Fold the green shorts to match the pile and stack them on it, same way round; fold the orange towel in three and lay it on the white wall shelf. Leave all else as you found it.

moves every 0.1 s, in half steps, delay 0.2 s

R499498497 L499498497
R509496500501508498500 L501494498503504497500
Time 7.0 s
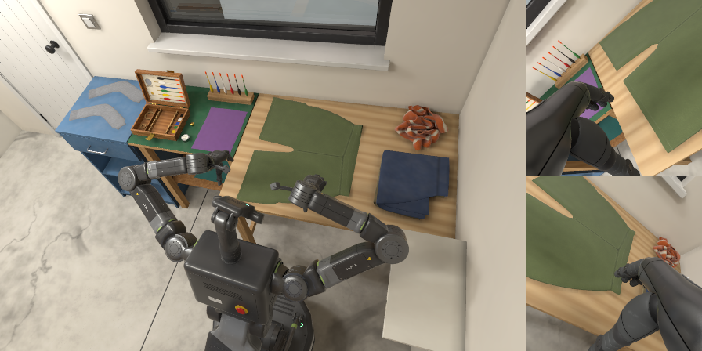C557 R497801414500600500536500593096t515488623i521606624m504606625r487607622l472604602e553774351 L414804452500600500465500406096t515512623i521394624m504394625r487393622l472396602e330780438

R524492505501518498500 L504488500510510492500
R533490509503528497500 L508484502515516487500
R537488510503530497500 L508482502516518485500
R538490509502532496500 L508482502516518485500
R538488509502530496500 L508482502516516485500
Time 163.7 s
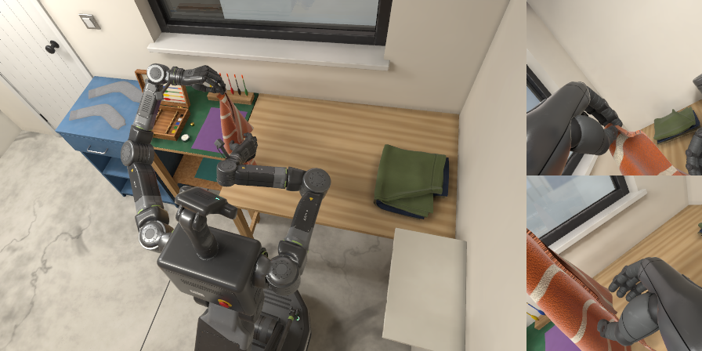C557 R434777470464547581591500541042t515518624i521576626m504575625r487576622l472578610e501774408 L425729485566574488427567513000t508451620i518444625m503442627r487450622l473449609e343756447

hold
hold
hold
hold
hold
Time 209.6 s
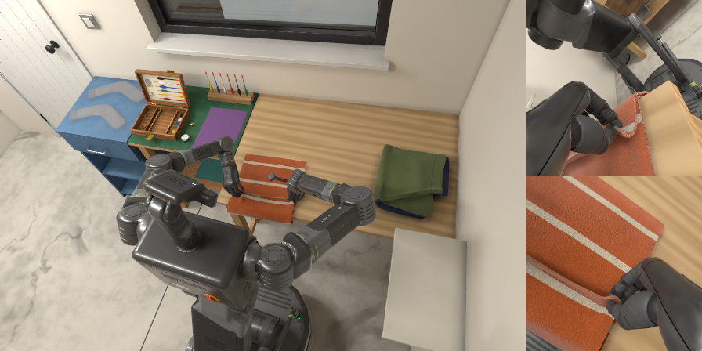C557 R476847438474592471518534592000t515547622i518558626m503553623r487551622l472553610e531757377 L416847452524595482510516598000t507451620i518446625m503440628r487448622l473449609e360773439

hold
hold
hold
Rt504523488i501480492 L500498500502500501500t511480489i502517493m502515493r500502499
R500498500503500499500t502511495i502487495m501498500r500503500l500503500 L499498502t509491496i502510496m501510495r500499499l500496500
R500496500503500497500t501494501i502497498m501504501r500508500l499507500 L499496502503500499500t508508503i502499500m501503497r500493499l500493500
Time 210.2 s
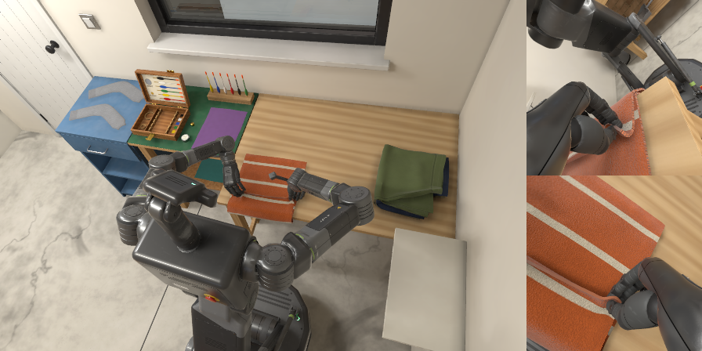C557 R476847439473592471518534592000t515547622i518558626m503553623r487551622l472553610e531757377 L416847453523595481510517598000t507451620i518446625m503440628r487448622l473449609e362773438

R501496498503500497500t500489503i502499499m501504502l501505500 Lt507512504i500496500r500494500l499493500
R500494500503500499500t499483503i500504499m501510502r500508500l501508500 L500496500503500499500t508519505i500490501m501498497r501490500l500494500e498492504
R500496500504500500500t498486502i500501499m501506501r500503500l501504500 Lt509515504i500494501m501502498r501495500l500496500
R500494500504502500500t499489500i500506500m500507500r500507500l500507500 L500496500502498501500t504513501i500490500m500494498r500493500l500492500
R498496499504502500500t500498500i500502500m500501500r500503500l500503500 L500496500t500502500i500497500m500498500r500498500l500495500
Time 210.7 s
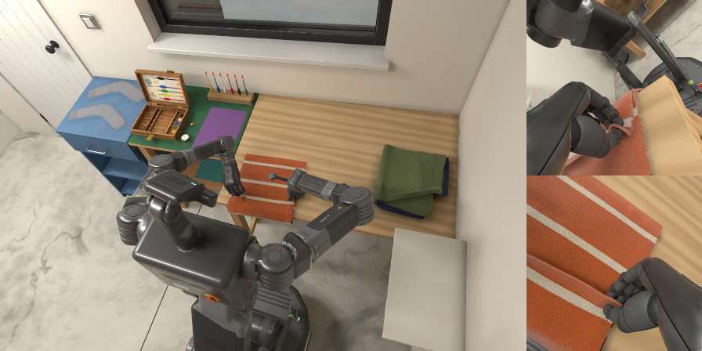C557 R476847439474593473519532593006t516537624i521559625m504558625r487559622l472559610e531757377 L416847454523596483510515598005t514462624i521442625m504441625r487441622l472442609e361773439

R498496499505500498500t500496500i500506500m500505500r500507500l500507500 L500494500503500499500t498504500i500495500m500493501r500494500l500492500
R500496500505500498500t500499500i500503500m500503500r500503500l500504500 L502496501503500499500t498500499i500499500m500497501r500497500l500496500
R503496508506502496500t500497500i500504500m500504500r500504500l500505500 L503496508507498499500t499503499i500497500m500496500r500496500l500495500
R505498518510502493500l500502500 L506498516509498500500t499501500i500499500r500499500l500498500
R505498522512502492500t500498500i500502500m500502500r500502500l500502500 L507496523512498499500t500502500i500498500m500497500r500498500l500498500
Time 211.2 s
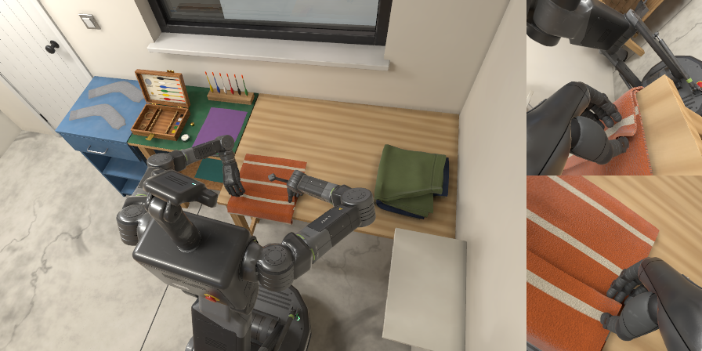C557 R476846440475594477520528594023t515527624i521566625m504566625r487567622l473568610e532758376 L416847454523596485509513599024t516473625i521434625m504434625r488433622l472432609e360772439

R505496522514502493500t500498500i500502500m500502500r500502500l500502500 L509498524512498499500t500502500i500498500r500498500l500498500
R505496522514502493500e493506506 L507498523512496499500
R505496522514502493500t500498500i500502500m500502500e493504506 L505496522512496499500t500502500i500498500m500499500l500498500
R506490525512502492500m500501500r500501500e494498508 L506490525513494500500i500499500r500499500
R505486527510502493500t500498500m500501500r500501500l500501500 L506484525515490500500i500499500m500498500r500499500
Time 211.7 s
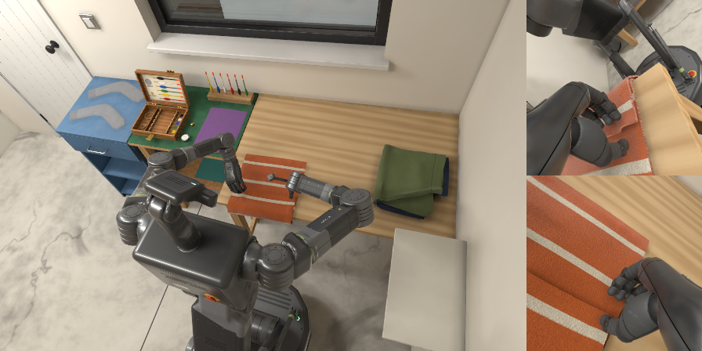C557 R478846446480597487523517596029t515525624i521569625m504569625r487570622l472572610e531759376 L418847460524597494507505600029t515475624i521431625m504431625r488430622l472429609e361771440

R507482528508502493500 L507480523518488499500t500501500m500499500r500499500l500499500
R505480527508502493500i500501500m500501500r500501500l500502500 L506478520518488499500t500502500i500499500m500498500r500499500l500499500
R505478527508502493500r500501500 L505480522518488499500m500499500r500499500
R506480525510502493500 L508480521518488499500t500501500
R506488516 L505486513512492499500
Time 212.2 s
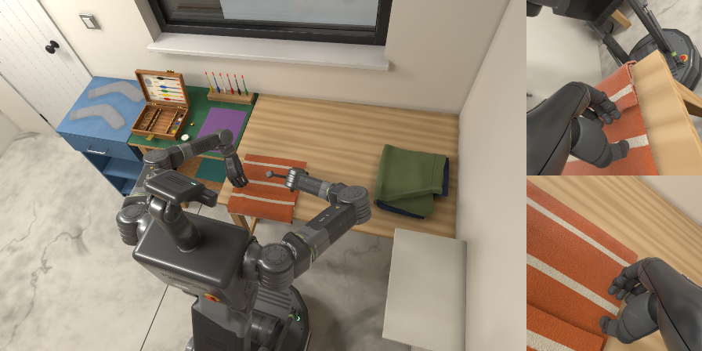C557 R480843453486599496525508597032t514523624i521570625m504570625r487571622l472573610e529759379 L420843467524597509499491600032t515477624i521430625m504429625r488429622l472427609e358767441

hold
L500498500
R499498497
hold
L501496498499490502500
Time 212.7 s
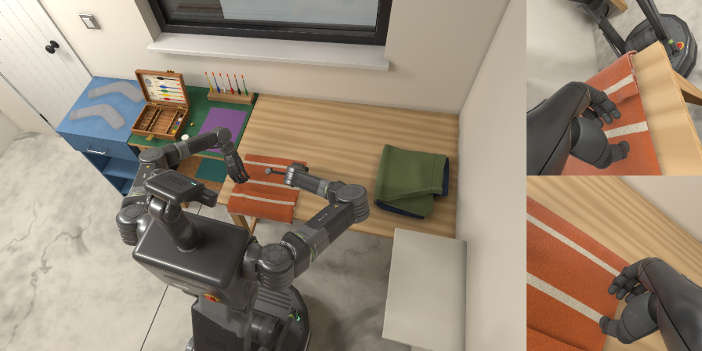C557 R481841457489599500526503597033t514523624i521571625m504571625r487572622l472574610e528759380 L421841471524595518493483598034t515478624i521429625m504429625r488428622l472427609e355765441

R499498502501500498500 L502492501498476504500e493492501
R500498504 L503490503497466503500e490490502
R501498507499500497500 L502490505497462501500
R501498507m500501500r500501500 L503490508497460501500i500499500l500499500
R501498507501500498500 L503490508497460503500
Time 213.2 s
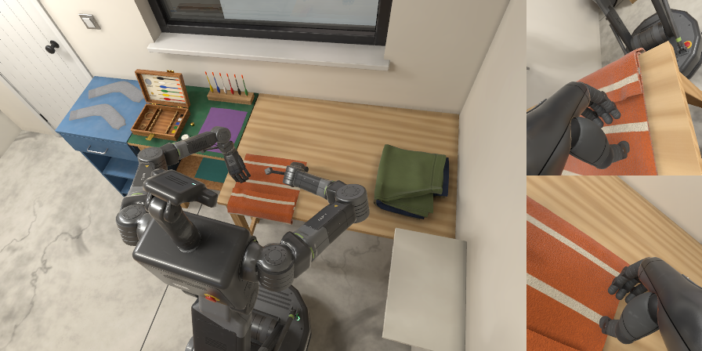C557 R481841458489599500526503597033t514523624i521571625m504571625r487572622l472574610e528759380 L421840471520596520480484597034t515478624i521429625m504429625r488428622l472427609e354764442

R501498507501500498500 L505490509497460503500
R502498510 L505490509497460503500
R504498511501500498500 L504490511497460501500
R502498510 L503492512496460500500
R502498510501500498500t501499500i500501500 L506492511496460500500r500499500
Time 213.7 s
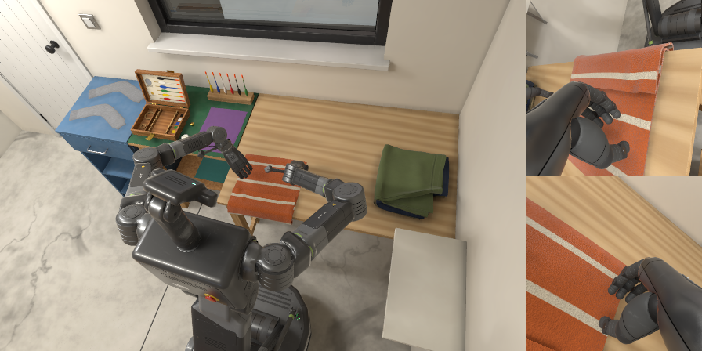C557 R481841460491600500526503597033t514523624i521571625m504572626r487572622l472574610e526759382 L422838474510597522448486584034t515478624i521428625m504429625r488428622l472426609e350764441

R501498512 L506492511496460500500
R501500512501500498500t500499500 L506494511497462501500e493492501
R503500512 L505496513496460500500e493490501
R504500511501500498500 L505494513496460498500
R503498512 L504494515496460498500
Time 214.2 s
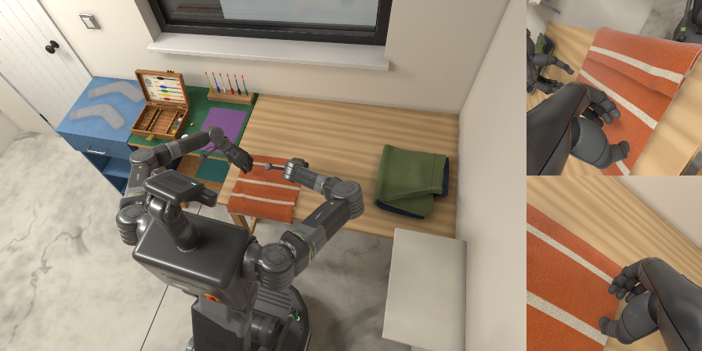C557 R482841463492600500526502597035t515522624i521572625m504572626r487572622l472574610e524759383 L423837478501598521422488562034t515478624i521428625m504429625r488428622l472426609e347763441

R503498512501500498500l500501500 L504496515496462498500t500501500m500499500l500499500
R503500512 L507498514496462500500
R503500512499500497500 L507498514496460500500
R503500512 L507498514496460498500
R502500514501500498500 L504498515497460497500
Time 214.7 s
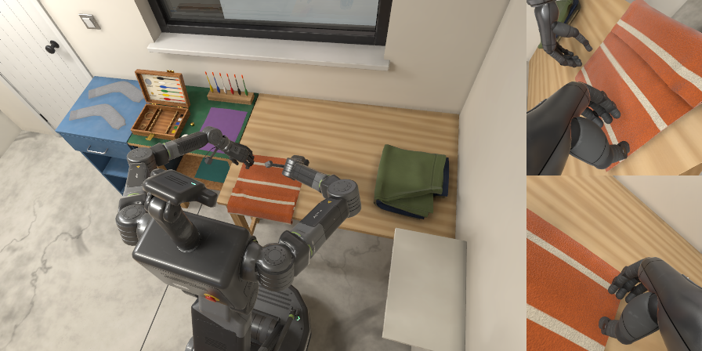C557 R483842467494600500526501597035t515522624i521572625m504572626r487572622l472574610e522759385 L424837482495599516406490532035t515478624i521428625m504428625r488427622l472425609e346762440

R503500512e488496512 L504500515497460497500e499490502
R503500512501500498500t500499500m500501500 L504500515496460498500
R503500512 L504502515496460498500
R503502512501500498500 L505504513497460497500
R503502512 L505504513497460497500
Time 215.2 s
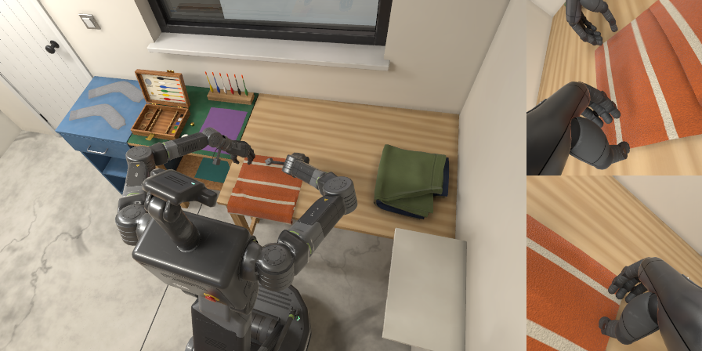C557 R484843471495600500526501597035t515522624i521572625m504572626r487572622l472575610e519759388 L425837486492599510400493494036t515478624i521428625m504428625r488427622l472425609e345760441

R503500512501500498500 L505502513497460497500
R501500512 L505504513497460497500
R503500512501500498500i500501500r500501500 L505504513499460497500t500501500i500499500r500499500
R504502511 L505506513499460497500
R502502510501500498500 L505506513498460495500
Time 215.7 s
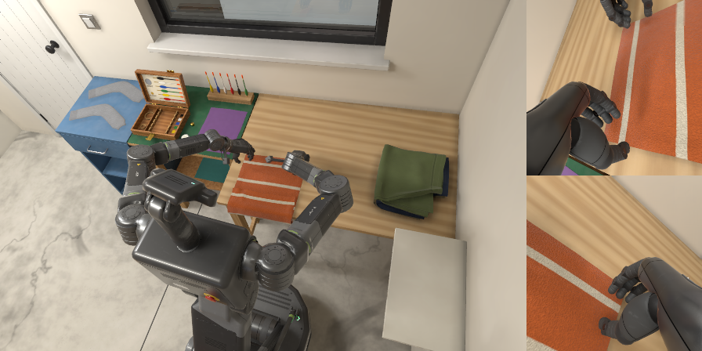C557 R484843475496600500526501597036t515521624i521572625m504573626r487572622l472575610e517759390 L426839490492600505407495463036t515478624i521428625m504428625r488427622l472425609e346759441

R502502510 L503508512498460495500e513506501
R502502510501500498500 L503508512500458496500
R505502509 L504508511500458496500
R503502508499500497500l500501500 L503510508500460496500m500499500l500499500
R503502508 L503510508500460496500
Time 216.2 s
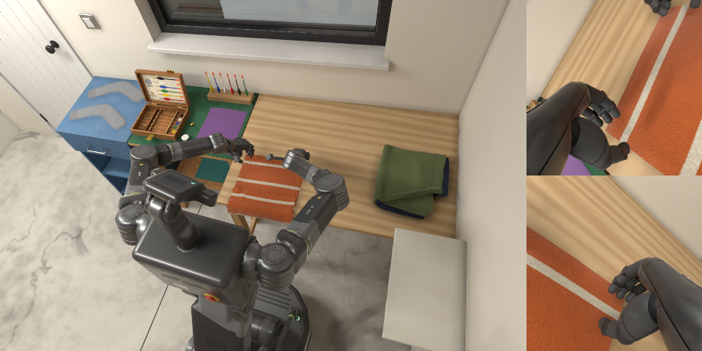C557 R485844478498600500526500597037t515521624i521573625m504573626r487573622l472575610e514760391 L427841494494600502425497433037t515479624i521427625m504428625r488427622l472425609e348761442

R501502507 L503510508500460496500
R501502507501500498500 L501510507500458496500
R501502507 L501512507500458496500
R502502505 L502512505502460496500e526518496
R501502503501500498500 L503508503501468498500
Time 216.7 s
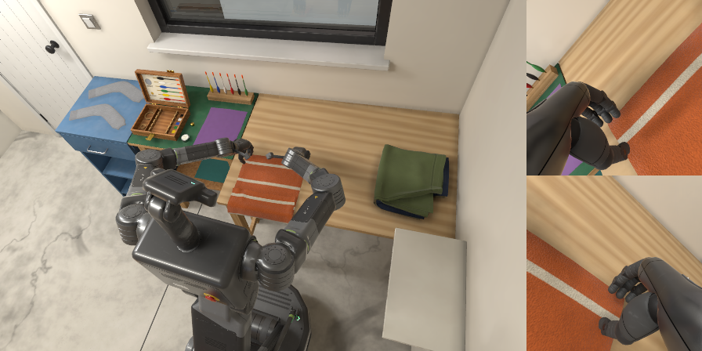C557 R486846480499600500526500597037t515521624i521573625m504573626r487573622l472575610e511761393 L428844496498600500453499412037t515479624i521427625m504427625r488427622l472424609e351767440

L502502501
hold
hold
L499498497501500498500
hold
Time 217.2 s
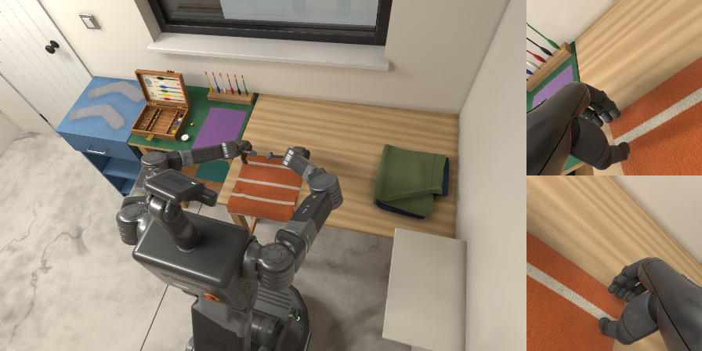C557 R486846482500600500526500597037t515521624i521573625m504573626r487573622l472575610e509762393 L428847498500600500473500404037t515479624i521427625m504427625r488427622l472424609e355769440

L501498498500500500500
R502496496
hold
hold
hold
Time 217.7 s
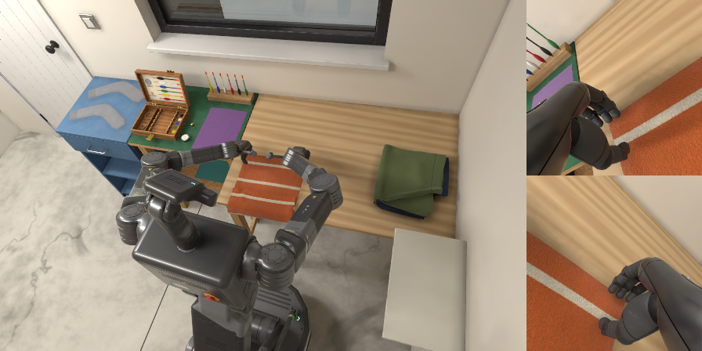C557 R486846481500600500526500597037t515521624i521573625m504573626r487573622l472575610e510762393 L428847498500600500474500404037t515479624i521427625m504427625r488427622l472424609e355769439

R501502498 L502502496
R503508499 L502506496
R501512498 L503510497
R501510498 L503510497
R502510496 L503510497
R502510496 L503508497
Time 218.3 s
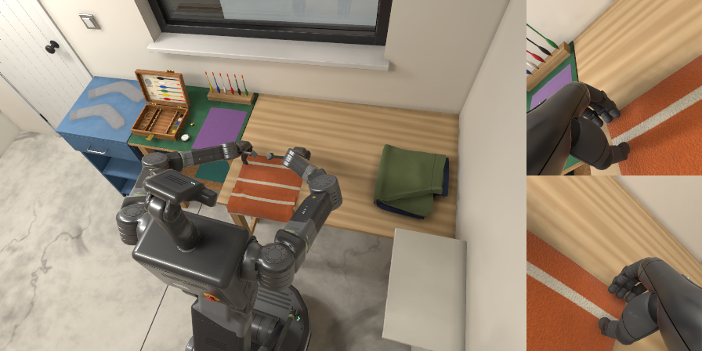C557 R486848482500600500526500597037t515521624i521573625m504573626r487573622l472575610e509763393 L428848498500600500473500404037t515479624i521427625m504427625r488427622l472424609e356770439

hold
L502502496
R501500498t500499500
hold
Li500499500
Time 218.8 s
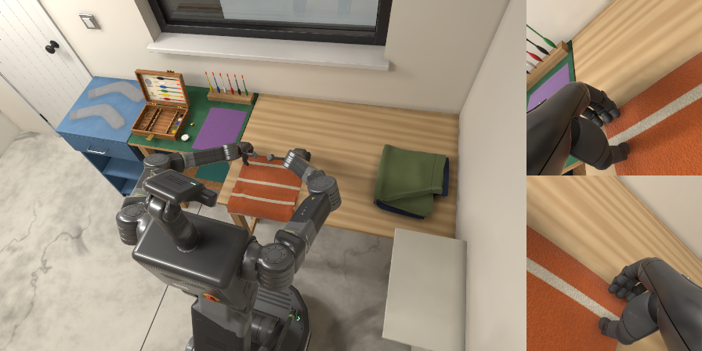C557 R486850482500600500526499597037t515521624i521573625m504573625r487573622l472575610e508764393 L429850498500600500474500404037t514479624i521427625m504427625r488427622l472424609e357771439

Rt500502500m500499500r500496500l500496500 Lt501497500i500502500r500505500l500505500
Rt501508499i500497500m500498500r500494500l500494500 Lt501492499i500505499m500502500r500506500l500506500
Rt501513498i500494499m500497499 Lt501486497i500507498m500503499
Rt501513497i500493499m500496499 Lt501487497i500507498m500504499r500503500l501503500
Rt501513497i500493499m500495499r500497500l500497500 Lt501487497i500507499m500505499r500502500l501502500
Rt500506499 Lt501493499i500504500m500503500r500502500l500502500
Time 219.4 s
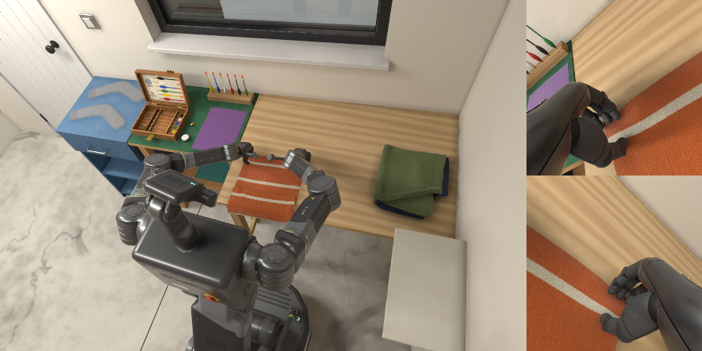C557 R487850482500600500526500597026t516529623i521569625m504571625r487568622l472570610e508764393 L429850497500600500473500404025t515470623i521433624m504429624r488432622l472430609e357771439

Rt500503500m500497500r500497500l500497500 Lt501492498i500506500m500504500r500503500l500503500
Rt500499501m500498500r500497500l500497500 Lt500497500i500504500r500503500l500504500
Rt500498501r500497500l500497500 Lt500499500m500503500r500503500l500504500
Rt499497501r500497500l500497500 Lt499503502i500501501m500502501r500503500l500503500
Rt500501500i500498500m500498500 Lr500503500l500503500
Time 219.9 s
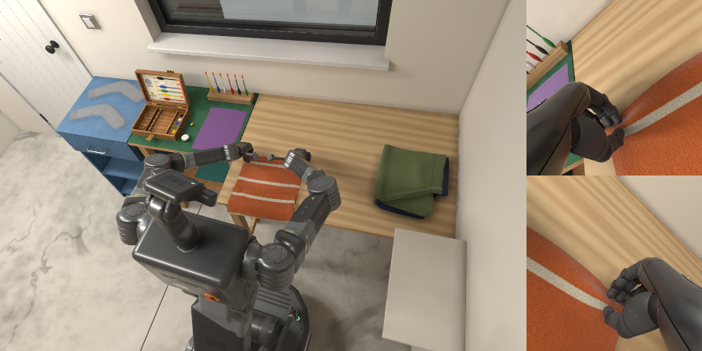C557 R487850482500600500526500597013t516537622i521564624m504565624r487564622l472566610e508764393 L429850497500600500473500404008t516460621i521439624m504435624r488436622l473434609e357772439

Lt499504502i500500501r500503500
Rt501508498i500495500m500496500r500499500l501499500 Lt500501501i500501500m500502501r500503500l500503500
Rt501511496i500494498m500496499r500499500l500499500 Lt500501501m500502500r500503500l500503500
Rt501516493i500491497m500494498r500498500l500498500 Lt500498500i500502500m500502500r500503500
Rt501511496m500495499r500497500l500497500 Lt500499500l500502500
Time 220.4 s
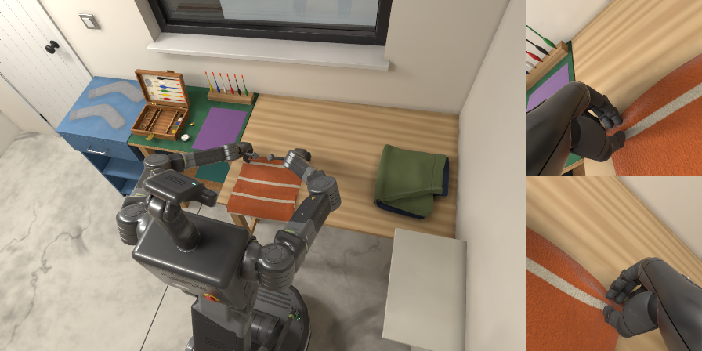C557 R487850482500600500526500597007t516540621i521560624m504562624r487561622l472563610e508764393 L429850497500600500473500404009t516463623i521440625m504437625r488441622l472439609e357771439

Rt501513494i499491497m500496499 L499500497t500495499i500504499m500503500r500502500
Rt501514494i499490497m500497499 Lt500494498l500502500
Rt502518492i499487496m500495499r500499500l500499500 Lt501489496i500507498m500504499r500502500
Rr500499500l500499500 Lt501489496i500508498m500504499
Rt503520490i500485495m500494498r500498500l500498500 Lt502482493i499512496m500506498
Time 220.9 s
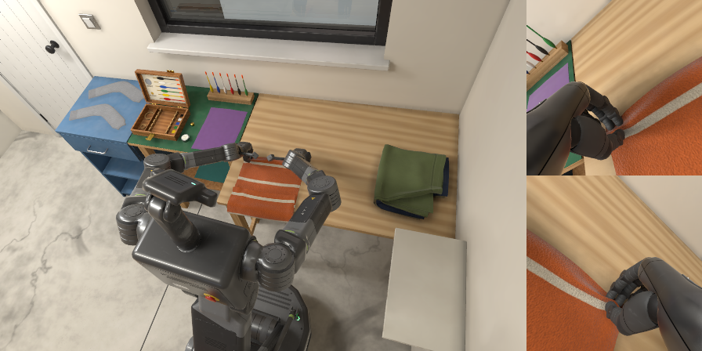C557 R487850482500600500526500597000t516544621i520559624m504558624r487558622l472560610e508764393 L429850497500600500473500404003t516460622i521442625m504441624r488444622l472443609e357771439

Rt502521490m501493498r500497500l500497500 Lt502481492i499512495l500501500
Rt503522488i499484494m501493497 Lt503475488i499516493m500507497r500501500
Rt502523488i498483493m501493497 Lm500507497r500502500l500502500
Rr500499500l500499500 Lt504474487i499518493m500508497
hold
Rm500492497r500499500l500499500 Lt504473486i499519492m501508497r500501500l500501500
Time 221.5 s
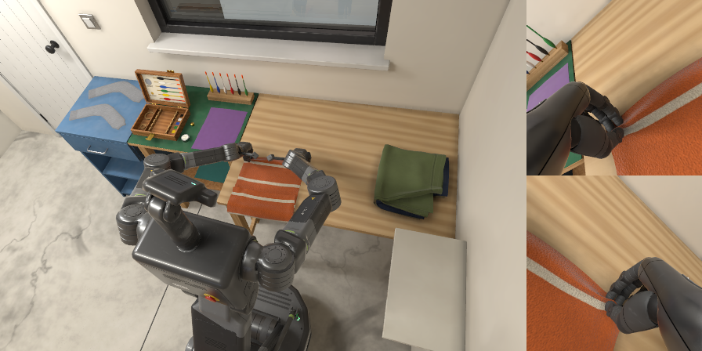C557 R487850482500600500526500597000t516545621i520559624m504557624r487554622l472556610e508764393 L429850497501600500473500404000t515458622i521441625m504443624r488447622l472445609e357771439

Li499520492m501508497r500501500l500501500
Ri500482493
Rt503524488 Ll500501500
Rr500499500 Lt504472485m500509496r500501500
Rt503524487m501492497l500499500
Rt503524487i500481493
Li499521491
Rt503525487
Ri501481492m501491496r500499500l500499500
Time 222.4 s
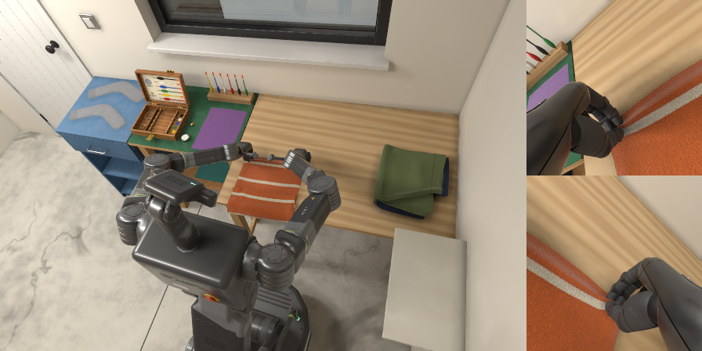C557 R486850482500600500526500597000t516545622i519559625m504556624r487553622l472555610e508764393 L429850497501600500473500404000t515458622i520441625m504444624r488448622l472446609e357771439

hold
L498500499i504521492
R499490497t503526486 L498492499
R499480497 L498482499l500501500
R499472497i500480492 L500474500t504471485r500501500
R499470497 L500470500
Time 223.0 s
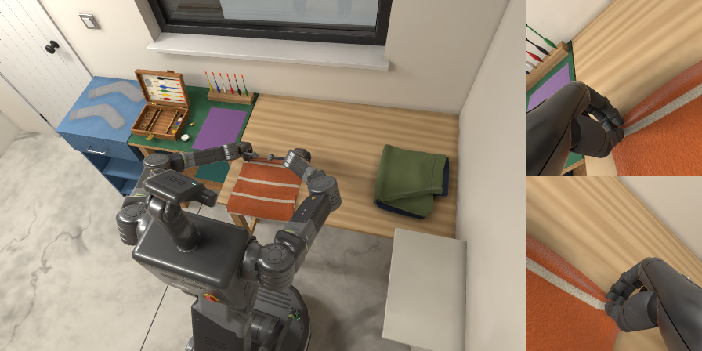C557 R487849481500600500526500597000t516545622i520559625m504556625r487552622l472554610e508764393 L429849498500600500473500404000t516458623i522442626m504444624r488448622l472446609e357771439

R501470498e507478503 L501470498
R501472498m500490496r500499500l501499500 L501472498m501509496
R501482498 L502482501i497521491
R499492497 L500492500
Ll500501500
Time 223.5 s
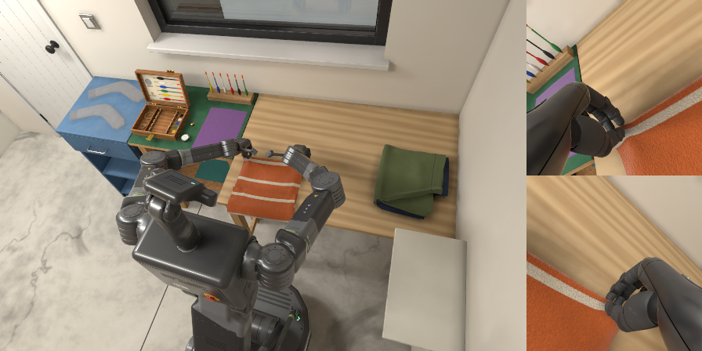C557 R487842481500600500526500597000t516544622i519558625m503556625r487551622l473553610e511759393 L429843498500600500474500404000t516458623i521442626m504445624r488449622l472447609e355768440

hold
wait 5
R502498501500502500500 L502498505
R505498504500504500500 L504498511500502500500
R504500506 L507498514500504500500
R504500506500504500500 L507498514
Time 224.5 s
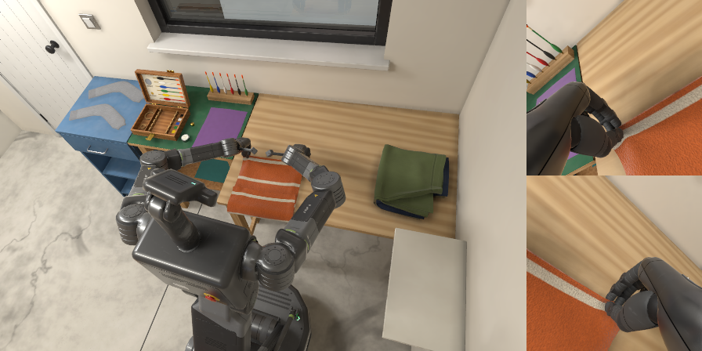C557 R487842482500600500527500596000t516544622i519558625m503555625r487551622l473553610e511759394 L429843499500600500473500404000t514458623i516442626m504445624r488449622l472448609e356768440

R506498507 L507498514502504501500
R505496504502504501500 L504498511
R498490490504502500500 L499490493503502499500
R493482472505500498500 L492480474505500498500e472490503
R491476463506500496500 L488476464508500497500
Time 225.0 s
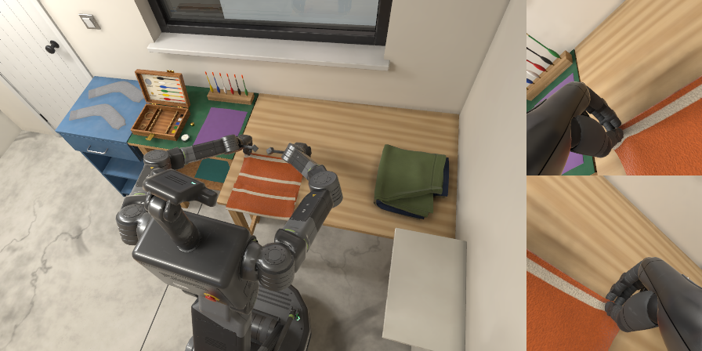C557 R488842484500600500529500596000t516544622i519558625m503555625r487551622l473553610e509760394 L431843502500600500470500404000t514458623i516442626m504445624r488449622l472448609e358768440

R491474458508500497500 L487474461508500497500
R488468455507500499500t503527486e535480481 L485468456508500497500
R487462452507500499500 L483460450507500499500
R486456449505500498500 L482456448507500499500
R485460451505500498500t503527485i500479491m502490495r500499500l500499500 L485460451505500498500
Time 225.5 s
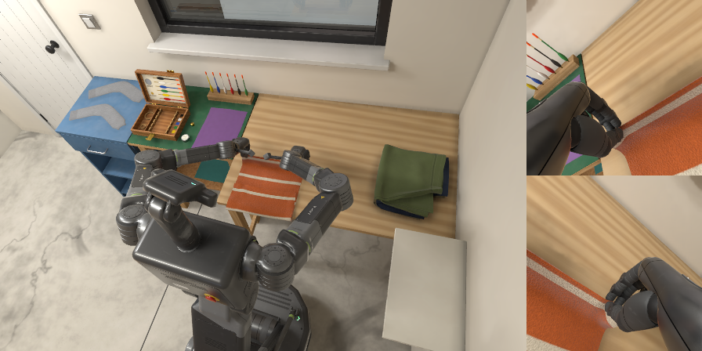C557 R485837476502600506529493595000t516544622i519558626m503555625r487551622l473553610e518757390 L428837494502600506470507405000t514458623i516442626m504445624r488449622l472448609e349766440

R491472467 L491472467
Rt504527485 Li503522491
R501498498500500500500
L500500500500500500500t504470484
Lt502470484r500501500
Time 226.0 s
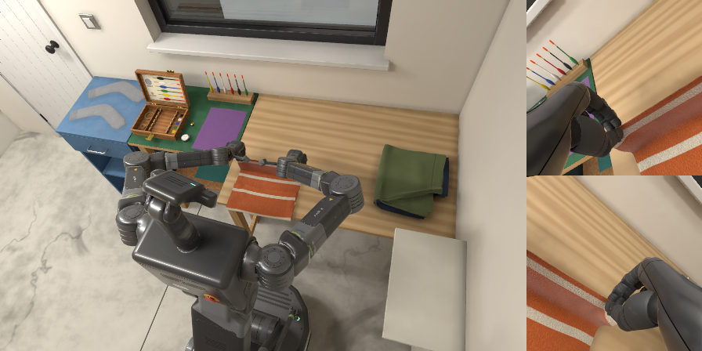C557 R483830467503599510529489595000t516545622i516559625m504555625r487550622l473552610e524753385 L425830485504599510470511405000t515458623i519442626m504445624r488449622l472448609e341765438

hold
hold
hold
Rm500490495
hold
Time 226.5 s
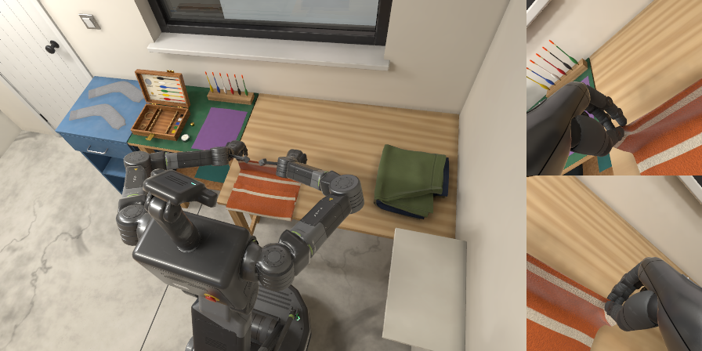C557 R482830467503599510529489595000t516545622i517559625m504555625r487550622l473552610e524753385 L426830486504599510470511405000t516457623i526444626m504445624r488450622l472448609e341765438

R499494493 L499492493
R495484482503500499500 L495484482503500499500
R495476473 L493476472
R492474470503500499500 L490474469503500499500e483486499
R494474471503500499500 L490474469504500500500
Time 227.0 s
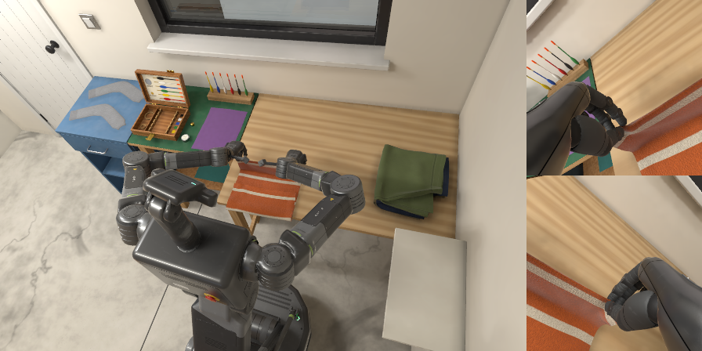C557 R482828466503599511529488595000t516545622i516559625m503555625r487550622l473552610e525753385 L425828484504599511470512405000t516457623i526444626m504445624r488450622l472448609e340764438

R493474472503500499500e510484493 L491474472
R494476471503502499500 L492476470503500499500
R490480469505500498500 L490480469504500500500
R490484465505500498500 L490484465505500498500
R490486465505500498500 L490484465
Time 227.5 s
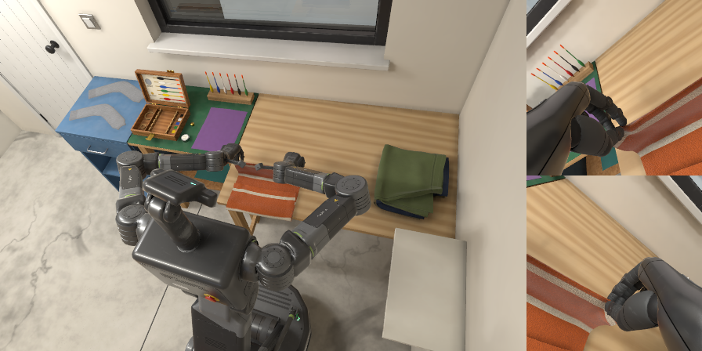C557 R480822459504599514529485594000t516545622i516559625m503555625r487550622l473552610e528750382 L423822477505599514471515406000t516457623i526444626m504445624r488450622l472448609e336762437

R490492465 L489490466504500500500
R490504465503500499500 L490504465504500500500
R491514463504500500500e504514491 L489516462505500498500
R489518462505500498500e503514493 L489518462505500498500
R490520465505500498500e501518494 L488518464505500498500
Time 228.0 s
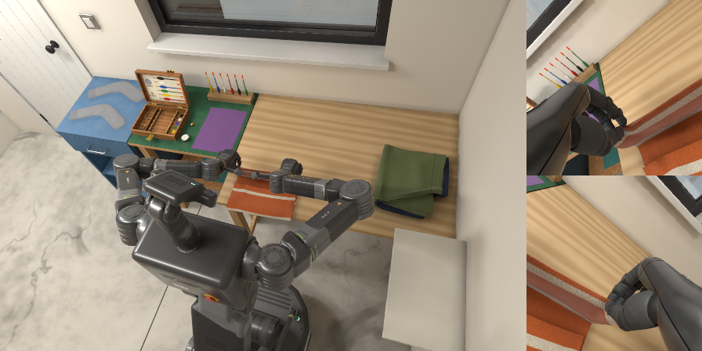C557 R477821450506598518529481594000t516545622i516559625m503555625r487550622l473552610e531751379 L420821468506598518471519406000t516457623i526444626m504445624r488450622l472448609e332763435

R491522467505500498500e499524493 L491522467
R494524471505500498500e499524493 L492526470504500500500
R493526472e498522495 L492524474505500498500
R493526472504500500500e496522494 L493524472505500498500
R491524472505500498500 L491524472504500500500
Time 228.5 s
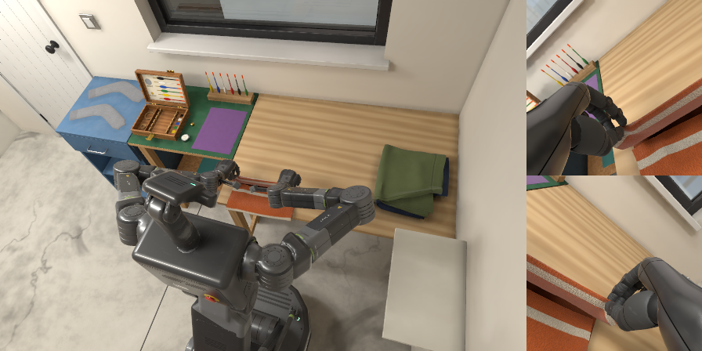C557 R475827443507597522528476593000t516545622i516559625m503555625r487550622l473552610e531756377 L418827460507597522471523407000t516457622i526444626m504445624r488450622l472448609e330768432

R493522472505500498500 L491524472504500500500
R493526472505500498500 L492526474505500498500
R492524474 L492524474505500498500
R492524474505500498500 L492524474505500498500e499514493
R492524474 L493524472
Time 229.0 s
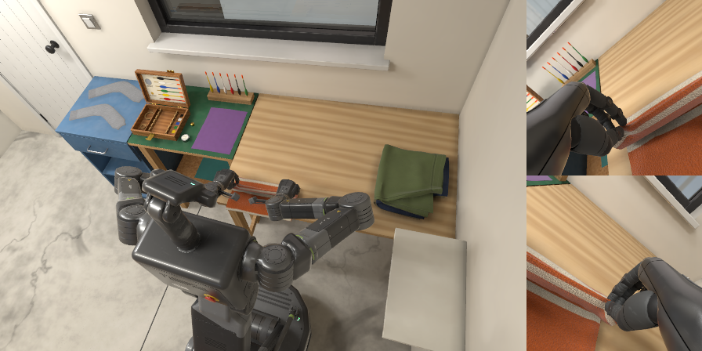C557 R473834436508596526528472592000t516545622i516559625m503555625r487550622l473552610e531762375 L416834454509596526472527408000t516457622i526444626m504445624r488450622l472448609e329773429

R494524475505500498500 L492524474504500500500
R494522475 L492522474504500500500
R494524475504500500500e493518497 L491522476504500500500
R494522475 L493522477503500497500
R495522478503500497500 L493522477503500499500
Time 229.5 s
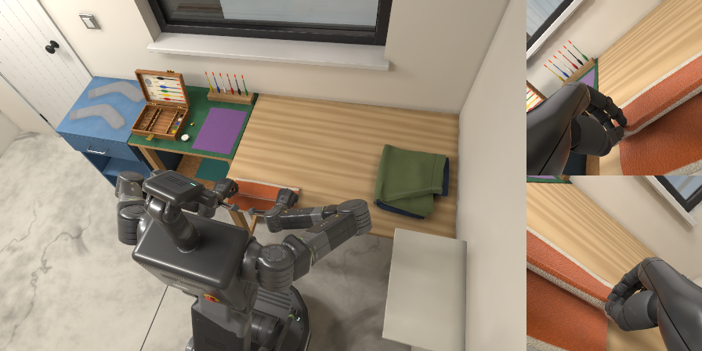C557 R471840430509595530528469591000t516545622i516559625m503555625r487550622l473552610e529768373 L414840448509595530472531409000t516456622i526444626m504445624r488450622l472448609e329777427

R495522478503500497500 L493522477503500499500
R495522478 L493522477504500500500
R496516480 L495516482
R497508488502500501500 L498508490
hold
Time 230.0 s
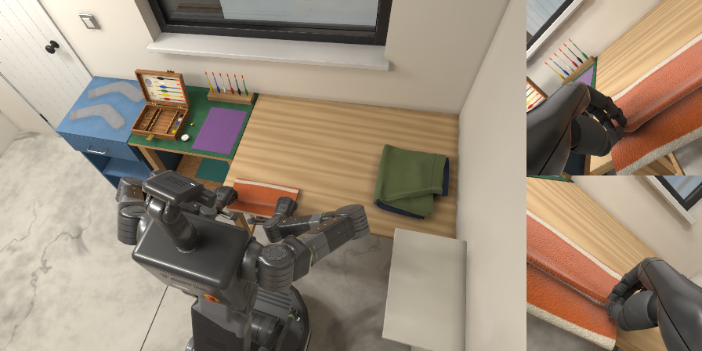C557 R470846425510594532527466590000t516545622i516559625m503555625r487550622l473552610e527773372 L413846443510594533472534410000t516456622i526444626m504445624r488450622l472448609e329781424

R501500498
hold
Lt504472485
R500498500498500499500t502519491i503483494m501493497r500502500l500502500 L500498500498500499500t502479491i494515494m500506498r500498500l500499500
R502498501497500501500t500503499i504491498m501499499r500506500l500505500 L500498500496500500500t500495498i495507497m500501499r500494500l500495500
R501498503495500502500t499490502i504500500m501504500r500510500l499510500 L500498500495500502500t500509502i496497500m500496501r500489500l500492500
Rt497491502i502499499m501503500r500507500l500507500 Lt500508501i497499499m500498500r500494500l500494500
